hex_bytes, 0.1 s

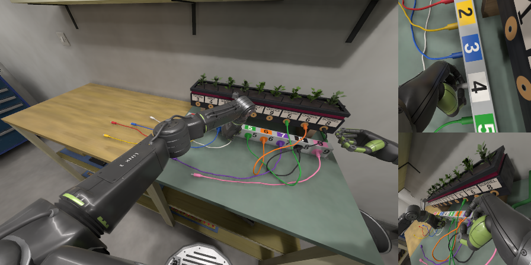R 488 334 326, -96 21 16, 17 1 99, 9, tips 17 30 106, 18 65 108, 6 43 74, -9 40 66, -21 39 59. L 185 474 504, 55 80 25, 83 -55 -8, 0, tips 10 -42 103, 18 -63 107, 7 -45 63, -10 -43 56, -22 -42 51. Base. Camera 504, 0 67 74, 100 0 0

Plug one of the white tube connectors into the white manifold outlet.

800800800800800800E87800800800800800800800800800800800800800800800800800800800800800FFF800800800800800800800800800800800800800800800800800800
